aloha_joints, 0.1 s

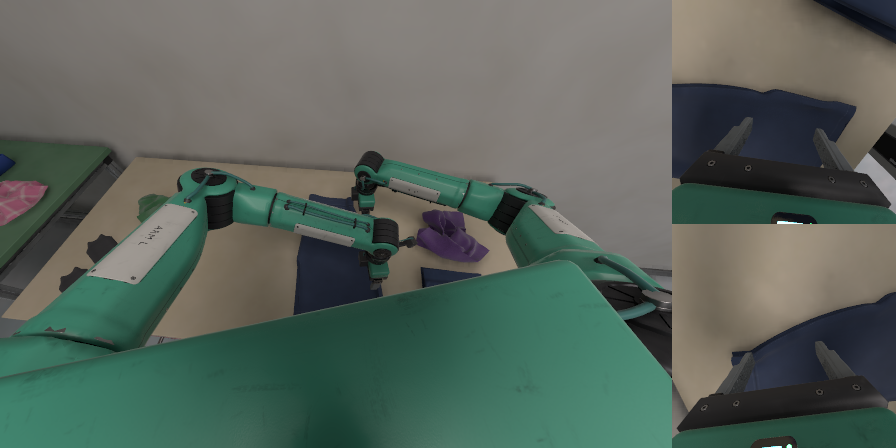R joints 51 38 -70 95 -120 87 -29, 571 -203 888, 0 0 -100, -99 16 0, 90. L joints 72 -8 -111 95 70 -74 13, 346 -171 889, 0 0 -100, -99 12 0, 90. Torso joints 770. Base. Head -11 57. Camera 124 -17 1547, 53 -11 -84, -20 -98 0
[1.259, -0.147, -1.929, 1.656, 1.224, -1.300, 0.220, 0.82, 0.886, 0.665, -1.217, 1.655, -2.102, 1.511, -0.499, 0.82, 0.770, 0.000, 0.000, 0.000, -0.200, 1.001]

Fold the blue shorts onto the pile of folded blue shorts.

[1.305, -0.058, -1.914, 1.728, 1.247, -1.300, 0.137, 0.77, 0.879, 0.724, -1.196, 1.725, -2.075, 1.533, -0.462, 0.77, 0.770, 0.000, 0.000, 0.000, -0.200, 1.001]
